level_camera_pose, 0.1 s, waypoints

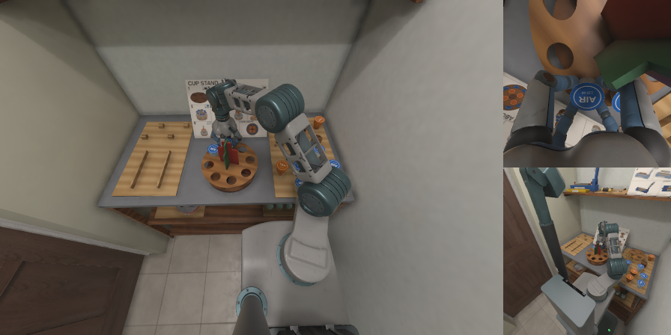R -120 630 554, 0 100 0, -99 0 11, 48, tips 0 -33 157, 33 0 157, 0 34 157, -33 0 157. Base. Camera 731, 0 84 54, 100 0 0
R470658389500600500401500511048t500500500i500500500m500500500r500500500 B500500500

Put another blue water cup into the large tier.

R470658389500600501401500511033t500503499i495500498m500495498r505500498
